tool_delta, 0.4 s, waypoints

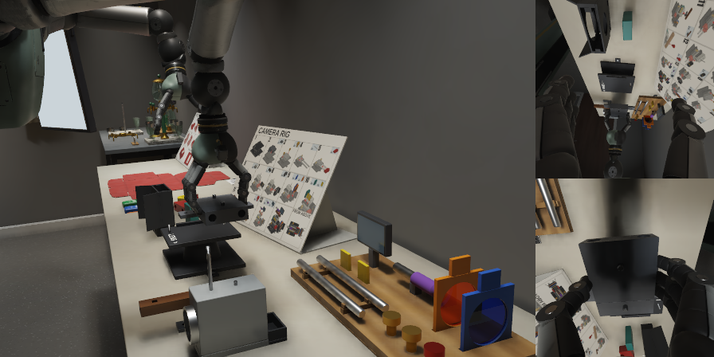R -114 256 976, 0 100 0, -94 0 -34, 81, tips 0 -52 145, 23 46 146, 0 46 146, -23 46 146. L -236 128 1346, 16 88 -45, 94 1 35, 126, tips 0 76 145, 23 -74 147, 0 -74 147, -23 -74 147. Base. Camera 406, -1 21 98, 100 5 0

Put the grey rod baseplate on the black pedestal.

R401517516500499500485t500550487i500470495m500469495r500470495 L501500500 B500500500
